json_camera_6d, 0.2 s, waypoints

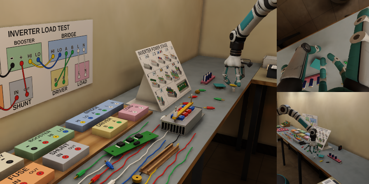R 522 -58 1777, -5 95 29, -96 -13 26, 28, tips 0 -22 147, 112 -37 130, 13 18 147, -13 18 146, -113 -37 129. Base. Camera 523, 5 -95 -30
{"arm": {"position": [0.522, -0.058, 1.777], "rotation": [-0.286, 0.269, -0.919, -0.957, -0.128, 0.260], "gripper": 0.028, "thumb": [0.000, -0.022, 0.147], "index": [0.112, -0.037, 0.130], "middle": [0.013, 0.018, 0.147], "ring": [-0.013, 0.018, 0.146], "little": [-0.113, -0.037, 0.129]}, "base": [0.000, 0.000, 0.000]}

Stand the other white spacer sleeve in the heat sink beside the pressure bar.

{"arm": {"position": [0.545, -0.050, 1.815], "rotation": [-0.369, 0.264, -0.891, -0.928, -0.151, 0.340], "gripper": 0.029, "thumb": [0.000, -0.023, 0.147], "index": [0.113, -0.037, 0.129], "middle": [0.013, 0.018, 0.147], "ring": [-0.014, 0.018, 0.147], "little": [-0.113, -0.037, 0.129]}, "base": [0.000, 0.000, 0.000]}
